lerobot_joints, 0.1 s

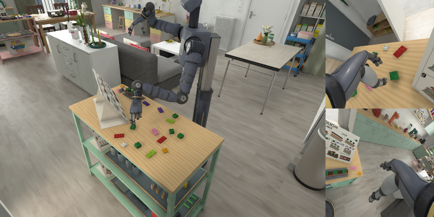R joints 93 44 -54 122 75 -111 67, 461 -167 464, 0 0 -100, 100 0 0, 96, tips 15 -12 123, 21 106 124, 4 106 125, -13 107 122, -28 104 102. L joints 14 24 3 97 -14 -103 71, 485 470 85, 0 0 -100, -13 -99 0, 48, tips 15 -15 124, 24 -79 126, 7 -78 125, -10 -41 66, -21 -39 60. Torso joints 829. Base. Camera 403 1501 893, -8 -82 -57, -100 8 3
{"right_j1.pos": 93.2, "right_j2.pos": 44.0, "right_j3.pos": -53.7, "right_j4.pos": 121.9, "right_j5.pos": 74.8, "right_j6.pos": -111.4, "right_j7.pos": 67.3, "right_grip.pos": 100, "right_thumb_x.pos": 14.9, "right_thumb_y.pos": -12.0, "right_thumb_z.pos": 123.1, "right_index_x.pos": 21.1, "right_index_y.pos": 105.7, "right_index_z.pos": 124.2, "right_middle_x.pos": 3.9, "right_middle_y.pos": 106.2, "right_middle_z.pos": 125.3, "right_ring_x.pos": -12.5, "right_ring_y.pos": 106.7, "right_ring_z.pos": 121.6, "right_little_x.pos": -28.2, "right_little_y.pos": 104.4, "right_little_z.pos": 102.2, "left_j1.pos": 14.2, "left_j2.pos": 24.0, "left_j3.pos": 3.2, "left_j4.pos": 97.1, "left_j5.pos": -13.7, "left_j6.pos": -103.2, "left_j7.pos": 70.8, "left_grip.pos": 50, "left_thumb_x.pos": 14.9, "left_thumb_y.pos": -15.3, "left_thumb_z.pos": 124.4, "left_index_x.pos": 23.8, "left_index_y.pos": -78.6, "left_index_z.pos": 125.7, "left_middle_x.pos": 6.8, "left_middle_y.pos": -78.0, "left_middle_z.pos": 125.1, "left_ring_x.pos": -9.7, "left_ring_y.pos": -40.5, "left_ring_z.pos": 65.6, "left_little_x.pos": -21.4, "left_little_y.pos": -38.7, "left_little_z.pos": 60.0, "t1.pos": 828.7, "forward.pos": 0.0, "left.pos": 0.0, "turn_left.pos": 0.0}

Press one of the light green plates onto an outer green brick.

{"right_j1.pos": 93.3, "right_j2.pos": 44.0, "right_j3.pos": -53.7, "right_j4.pos": 121.8, "right_j5.pos": 74.9, "right_j6.pos": -111.5, "right_j7.pos": 67.3, "right_grip.pos": 100, "right_thumb_x.pos": 14.9, "right_thumb_y.pos": -11.9, "right_thumb_z.pos": 123.1, "right_index_x.pos": 21.1, "right_index_y.pos": 105.6, "right_index_z.pos": 124.3, "right_middle_x.pos": 3.9, "right_middle_y.pos": 106.2, "right_middle_z.pos": 125.3, "right_ring_x.pos": -12.6, "right_ring_y.pos": 106.7, "right_ring_z.pos": 121.6, "right_little_x.pos": -28.2, "right_little_y.pos": 104.3, "right_little_z.pos": 102.2, "left_j1.pos": 14.9, "left_j2.pos": 26.3, "left_j3.pos": 7.9, "left_j4.pos": 92.7, "left_j5.pos": -13.7, "left_j6.pos": -104.1, "left_j7.pos": 74.1, "left_grip.pos": 50, "left_thumb_x.pos": 14.9, "left_thumb_y.pos": -15.4, "left_thumb_z.pos": 124.4, "left_index_x.pos": 24.3, "left_index_y.pos": -78.5, "left_index_z.pos": 125.7, "left_middle_x.pos": 6.7, "left_middle_y.pos": -78.5, "left_middle_z.pos": 125.0, "left_ring_x.pos": -9.8, "left_ring_y.pos": -40.5, "left_ring_z.pos": 65.1, "left_little_x.pos": -21.0, "left_little_y.pos": -39.1, "left_little_z.pos": 59.6, "t1.pos": 828.2, "forward.pos": 0.0, "left.pos": 0.0, "turn_left.pos": 0.0}
